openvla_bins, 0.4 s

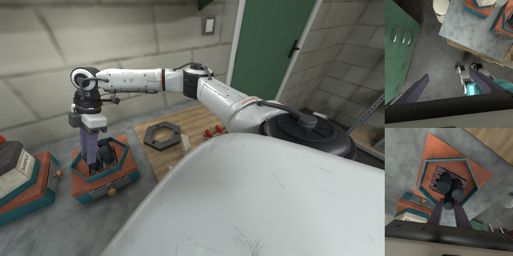R -351 97 495, -26 90 36, 78 41 -47, 32. L -391 222 -108, 0 75 66, 47 -58 66, 128. Base. Head -62 41. Camera 1351, 0 -75 -66

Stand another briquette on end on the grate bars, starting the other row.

128 128 128 128 128 128 93 128 128 128 128 128 128 255 128 128 128 128 128
